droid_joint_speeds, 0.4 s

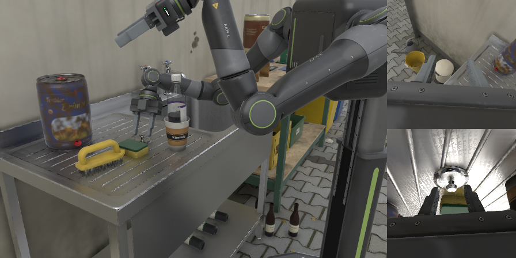R joints 33 21 74 47 -90 -55, 633 -250 313, 24 44 -86, -88 47 0, 45. L joints 60 12 105 11 -104 -164, 685 167 690, 84 -11 -53, -9 -99 6, 55. Torso joints 803. Camera 695 904 756, -20 -91 -35, -98 21 0

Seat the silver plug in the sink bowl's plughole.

[0.01, -0.04, -0.07, -0.04, 0.05, -0.04, 0.59, 0.00, 0.00, 0.00, 0.00, 0.00, 0.00, 0.50, 0.000]
